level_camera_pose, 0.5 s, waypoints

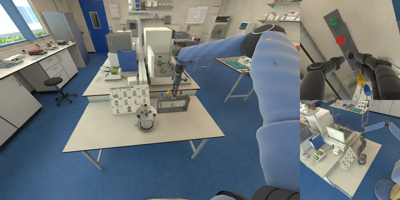R 248 583 812, 0 100 -1, -41 -1 -91, 27, tips 0 -26 176, 15 24 178, -15 25 178. Base. Camera 1641, 0 65 76, 100 0 0
R562646453500600499459499409027t500500500i500500500m500500500 B500500500

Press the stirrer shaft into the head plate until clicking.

R562647453500600500459500409028t500499500
